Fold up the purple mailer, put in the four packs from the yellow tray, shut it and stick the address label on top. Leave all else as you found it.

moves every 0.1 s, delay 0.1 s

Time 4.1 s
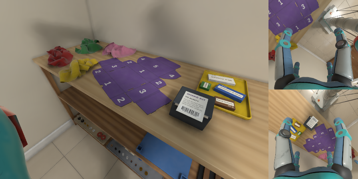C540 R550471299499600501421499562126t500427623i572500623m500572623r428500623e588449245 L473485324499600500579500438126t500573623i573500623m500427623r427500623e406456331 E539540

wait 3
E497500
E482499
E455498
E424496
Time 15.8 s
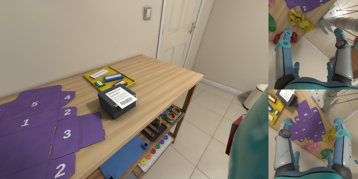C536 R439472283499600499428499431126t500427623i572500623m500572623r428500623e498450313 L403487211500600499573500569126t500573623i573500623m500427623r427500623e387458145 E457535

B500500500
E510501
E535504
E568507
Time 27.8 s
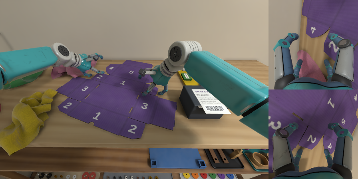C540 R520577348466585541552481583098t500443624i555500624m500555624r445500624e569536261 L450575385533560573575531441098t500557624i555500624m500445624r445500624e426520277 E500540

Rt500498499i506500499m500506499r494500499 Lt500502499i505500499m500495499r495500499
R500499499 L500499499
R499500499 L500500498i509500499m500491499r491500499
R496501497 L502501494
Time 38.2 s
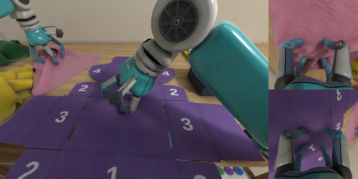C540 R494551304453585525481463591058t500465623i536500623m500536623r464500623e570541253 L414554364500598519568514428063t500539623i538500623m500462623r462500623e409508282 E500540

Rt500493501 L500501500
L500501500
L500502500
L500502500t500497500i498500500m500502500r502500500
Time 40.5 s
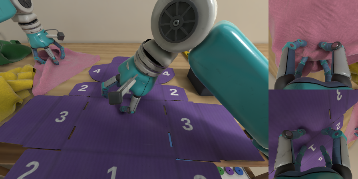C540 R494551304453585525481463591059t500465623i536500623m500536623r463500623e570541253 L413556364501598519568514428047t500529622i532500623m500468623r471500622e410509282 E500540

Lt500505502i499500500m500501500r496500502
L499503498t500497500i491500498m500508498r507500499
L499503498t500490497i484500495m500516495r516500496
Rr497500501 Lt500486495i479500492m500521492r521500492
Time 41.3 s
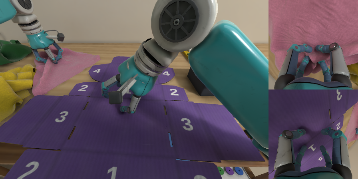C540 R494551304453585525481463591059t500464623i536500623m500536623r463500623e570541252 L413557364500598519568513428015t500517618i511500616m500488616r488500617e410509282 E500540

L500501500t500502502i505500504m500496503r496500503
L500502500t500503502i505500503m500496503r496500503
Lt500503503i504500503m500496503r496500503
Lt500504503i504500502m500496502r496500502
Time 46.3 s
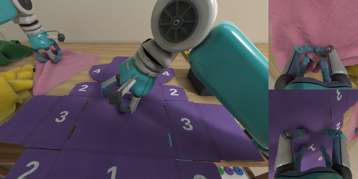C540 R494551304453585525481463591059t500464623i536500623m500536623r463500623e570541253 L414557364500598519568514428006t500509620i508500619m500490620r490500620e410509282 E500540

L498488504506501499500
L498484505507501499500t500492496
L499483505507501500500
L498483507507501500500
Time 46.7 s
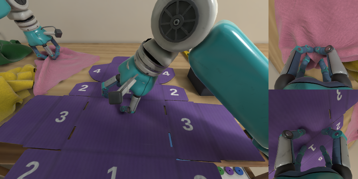C540 R494551304453585525481463591059t500464623i536500623m500536623r463500623e570541253 L413552366501596527567519428006t500509620i508500620m500490620r490500620e408511280 E500540

L497484510508500499500m500514492r514500492
L497484513509500499500i488500493
L497485514510501499500
L497486515510501499500
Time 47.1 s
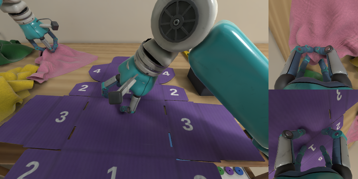C540 R494551304453585525481463591059t500464623i536500623m500536623r463500623e570541252 L412545371503592539567527431006t500509620i508500620m500490620r490500620e406511279 E500540

Rt500489502 L497487514510501500500
L498488513509501500500
L498491510507500500500
L498494506
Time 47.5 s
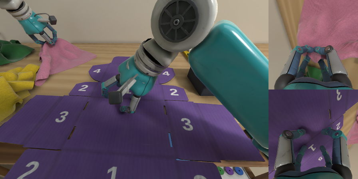C540 R494551304453585525481463591059t500464623i536500623m500536623r463500623e570541252 L411540377504586551566536434006t500509620i508500620m500490620r490500620e406510279 E500540

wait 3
Rt500489501
hold
L501500500
hold
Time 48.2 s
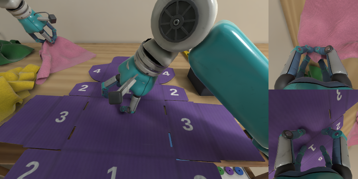C540 R494551304453585525481463591059t500464623i536500623m500536623r463500623e570541253 L411539378503585553566538435006t500509620i508500620m500490620r490500620e406510279 E500540

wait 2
Rr495500500
hold
L500492503502500499500
Rt500489502r495500501 L499480509505499499500
L498468514508498500500
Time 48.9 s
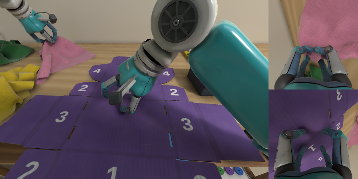C540 R494551304453585525481463591059t500464622i536500623m500536623r463500623e570541252 L411538378504584554566538436006t500509620i508500620m500490620r490500620e406510279 E500540

L499461516510497500500
L499458518511497499500
L498459519511497500500
L498463521512497500500
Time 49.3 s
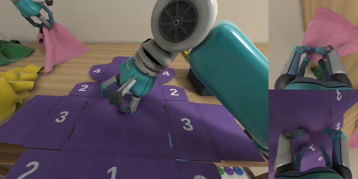C540 R494551304453585525481463591059t500464623i536500623m500536623r463500623e570541252 L410523386502576565569546444006t500509620i508500620m500490620r490500620e406505283 E500540

L499470524513497500500
L499481526514495500500
L498492528515494500500
L498504525513495500500
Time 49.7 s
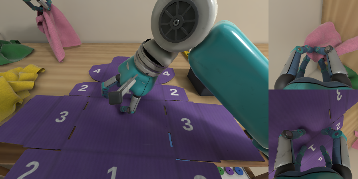C540 R494551304453585525481463591059t500464623i536500623m500536623r463500623e570541252 L409510397498562579572556458006t500509620i508500620m500490620r490500620e409499286 E500540

L499515517509496501500
L500522508506498501500
L500525502504499500500
L500526499
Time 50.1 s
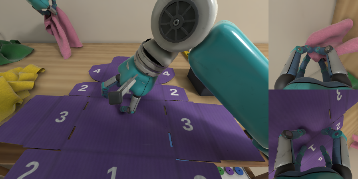C540 R494551304453585525481463591059t500464623i536500623m500536623r463500623e570541252 L409515405493549587573562471006t500509620i508500620m500490620r490500620e413500287 E500540

L500526498501499500500
L501525497
L501525497501500500500
L500525498
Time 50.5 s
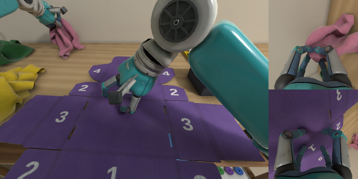C540 R494551304453585525481463591059t500464623i536500623m500536623r463500623e570541252 L409527404492547588574562473006t500509620i508500620m500490620r490500620e415505285 E500540

L500526498501500500500
L501524498501499500500
Rr495500502 L500520499501499500500
L500512499
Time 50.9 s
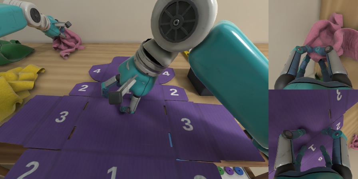C540 R494551304453585525481463591059t500464623i536500623m500536623r463500623e570541252 L409538404491546588574562475006t500509620i508500620m500490620r490500620e417508284 E500540

Rt500490502 L500504499
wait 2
Rr495500501
L500499500
R503498498501500500500 Lt500494497i491500495m500511494r511500494
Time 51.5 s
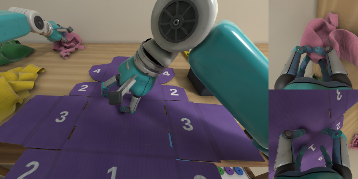C540 R494551304453585525481463591059t500464623i536500623m500536623r463500624e570541252 L409542403491546589574563475006t500509620i508500620m500490620r490500620e417508284 E500540

R508485495501499502500 Lt500504500i502500499m500500499r499500499
R522480487503498506500t500503499i495500499m500495499r507500498 L501495497499501500500t500511502i511500502m500491502r491500502
R539486475505496511500t500521495i481500495m500481495r524500493 L501487491498501500500t500522503i523500504m500479503r479500503
R551495467507494515500t500529491i471500489m500471489r534500487 L502482485496502500500t500512503i514500504m500487503r487500503
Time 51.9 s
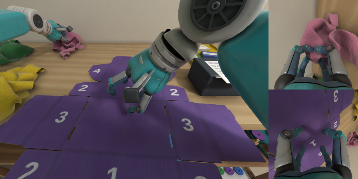C540 R501546299447581527482459589062t500459624i535500623m500535623r463500624e574542250 L409541403492547588574562474015t500515621i513500620m500487621r487500621e417509284 E500540

R554498466507493516500t500502500i501500501m500501501r500500501 L503480482494503500500t500513501i516500502m500485502r484500502
R553499467507494516500t500495503i509500504m500509504r491500504 L505477477493504500500t500504500i506500500m500494500r494500500e481509488
R553500468507495515500 L509473469491506500500t500508500i509500500m500491500r491500500
R554500469507497515500t500499501i506500502m500506502r494500502e548477424 L513469462490509500500
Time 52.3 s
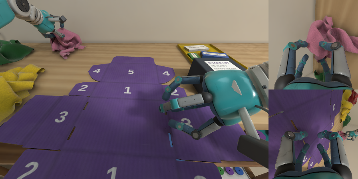C540 R524545285428563529485445582044t500470623i527500622m500527622r473500622e600545223 L411532394496555583572559464045t500530623i529500623m500471623r471500623e411514279 E500540

R556502471507499516500t500501500e539469423 L516466458489510500500t500504500r495500500
R556503473506501515500t500502499i497500499m500497499r503500499e528465429 L515468460488510501500
R555504475506502515500t500506498i490500497m500490497r510500497e514467439 L513472465489509501500
R550504478506503514500t500503499i496500499m500496499r504500499e500475450 L511476471492508500500
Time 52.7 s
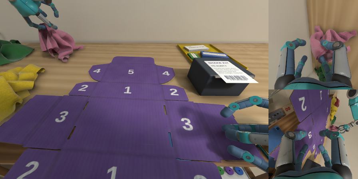C540 R549546273416542533498436577045t500471623i529500623m500529623r471500623e618532191 L418519376507568573565552445055t500534623i534500623m500466623r465500623e402515274 E500540

R544505481505503513500t500509497i488500496m500488496r513500496e490486462 L508481477494506500500
R533510485505504512500t500499501i501500501m500501501r500500501 L505487485495504500500
R521519490505506510500t500504499i493500498m500493498r507500498
R512523493505507508500t500496503i506500503m500506503r493500503 L501498499
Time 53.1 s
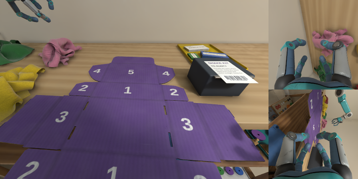C540 R567550266412523542515431571032t500476621i521500621m500521621r480500621e615525173 L421512367512574566560547436055t500534623i534500623m500466623r465500623e399513274 E500540

R505521496504506506500
R501515498502504504500
Rt500499500
hold
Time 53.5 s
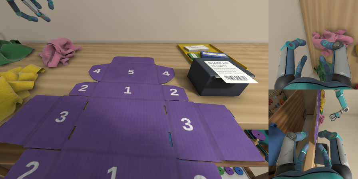C540 R569558265414514549527430566039t500473624i526500623m500526623r474500623e606529170 L421512367512574566560547436055t500534623i534500623m500466623r465500623e399512274 E500540

R500499500
hold
hold
L498508499497499501500t500503500i503500500m500497500r497500500
L496517498493498501500t500504500i504500500m500496500
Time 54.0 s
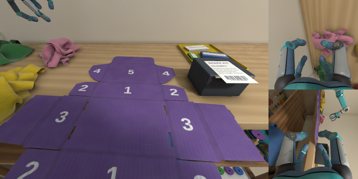C540 R569558265414514549526430566040t500473623i526500623m500526623r474500623e606529170 L421513367512575565560547435055t500534623i534500623m500466623r465500623e399512274 E500540

L495520498492498501500t500506500i506500500m500494500r495500500
L495519498492498501500t500503500i503500500m500497500r497500500
L495519497492498501500t500505500i506500500m500494500r494500500
L495519497491498501500i504500500m500496500r496500500
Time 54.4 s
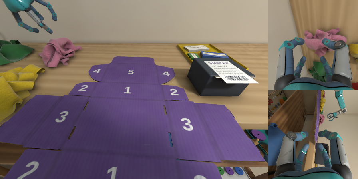C540 R569558265414514549526430566040t500473623i526500623m500526623r474500623e606529170 L419522366509582556562540432065t500539623i539500623m500461623r461500623e400513275 E500540

L495520498491498502500t500506500i507500500m500493500r493500500
L496521499492498502500t500503500i503500500m500497500r497500500
L496525498493499501500t500506500i506500500m500494500r494500500
L496529498495499501500
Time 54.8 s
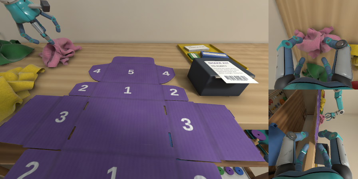C540 R569558265414514549526430566040t500473623i526500623m500526623r474500623e606529170 L417532365505589545563532429076t500545623i544500623m500456623r456500623e401512276 E500540

L497531499
L499530501
L499529503503499499500
L499525506505498499500
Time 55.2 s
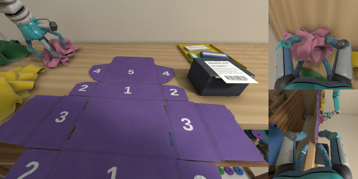C540 R569558265414514549526430566040t500473623i526500623m500526623r474500623e606529170 L416546365505590543563530429083t500549623i548500623m500452623r452500623e403516274 E500540

L498513514508498500500
L498503521512497499500
L498497524513496499500
L498497523512496499500r499500500
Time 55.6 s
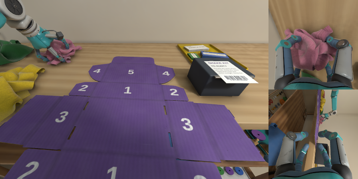C540 R569558265414514549526430566040t500473623i526500623m500526623r474500623e606529170 L415551373504583555567539437083t500549623i548500623m500452623r452500623e405519272 E500540

L498497523510496499500
L497498521509496500500
L498498521509497500500
L498498520508497500500
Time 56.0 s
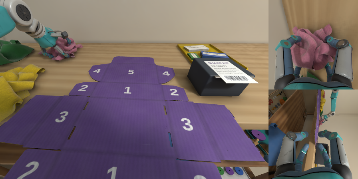C540 R569558265414514549526430566040t500473623i526500623m500526623r474500623e606529170 L414550383500574567570548447083t500549623i548500623m500452623r452500623e408517275 E500540

L499498519507497500500
L499498514506498500500t500501500i501500500m500499500r497500500
L501497500505499500500
L501497486503499500500t500502500i502500500m500498500r496500500
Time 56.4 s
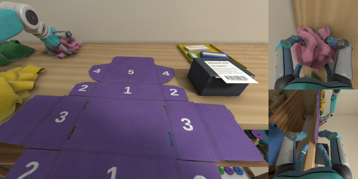C540 R569558265414514549526430566040t500473623i526500623m500526623r474500623e606529170 L413550390498567574572552455084t500549623i548500623m500452623r451500623e412514279 E500540

L502495479502500500500r498500500
L503492478i502500500m500498500r498500500
L504486478500502500500
L505478479498503500500r501500500
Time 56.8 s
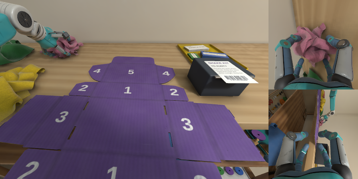C540 R569558265414514549526430566040t500473623i526500623m500526623r474500623e606529170 L415547382498565576572554456087t500551623i550500623m500450623r449500623e409522271 E500540

L507471480497504500500r501500500
L508467481496505500500m500501500e486494498
L509463480495506500500t500495500i494500500m500507500r506500500
L511458480495507500500t500497500i497500500m500503500r503500500
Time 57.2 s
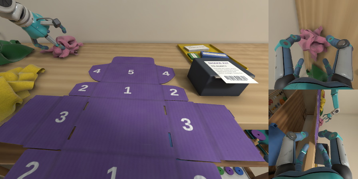C540 R569558265414514549526430566040t500473623i526500623m500526623r474500623e606529170 L418535373503569572569551448087t500551623i550500623m500450623r449500623e403523268 E500540

L512458480496508500500t500496500i494500500m500506500r506500500
L511462483497507500500t500499500i499500500m500500499r501500500
L508470486497505500500t500499500i495500500m500505500r505500500
L506477489497504500500i501500500m500499500r499500500
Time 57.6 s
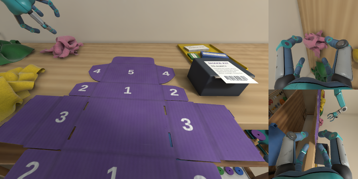C540 R569558265414514549526430566040t500473623i526500623m500526623r474500623e606529170 L423518364510573568562548439079t500547623i546500623m500455623r454500623e399518270 E500540

L503487494r499500500
L501495498500501500500
hold
Lm500499500
